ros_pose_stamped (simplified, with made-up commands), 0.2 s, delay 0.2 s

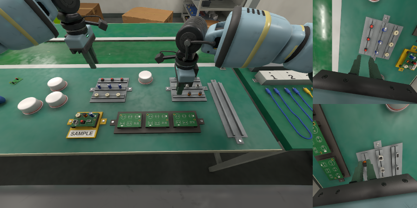R 553 -93 49, -1 0 -100, 100 1 -1, 11. L 648 258 108, 0 0 -100, -100 -1 0, 23. Base. Head 0 54. Camera 231 0 399, 58 0 -81, 0 -100 0
right_pose: {position: {x: 0.5531, y: -0.0934, z: 0.0486}, orientation: {x: -0.703, y: -0.712, z: 0.003, w: 0.001}}
right_gripper: {position: 0.0112}
left_pose: {position: {x: 0.6485, y: 0.2578, z: 0.1082}, orientation: {x: -0.711, y: 0.703, z: 0.000, w: 0.001}}
left_gripper: {position: 0.0233}
base: {forward: 0.0000, left: 0.0000, turn_left: 0.000}
head: {pan: -0.001, tilt: 0.948}

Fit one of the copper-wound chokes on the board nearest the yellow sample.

right_pose: {position: {x: 0.5160, y: -0.0281, z: 0.0737}, orientation: {x: -0.702, y: -0.712, z: 0.003, w: 0.001}}
right_gripper: {position: 0.0086}
left_pose: {position: {x: 0.6474, y: 0.2576, z: 0.0903}, orientation: {x: -0.711, y: 0.703, z: 0.000, w: 0.001}}
base: {forward: -0.0001, left: 0.0000, turn_left: 0.000}
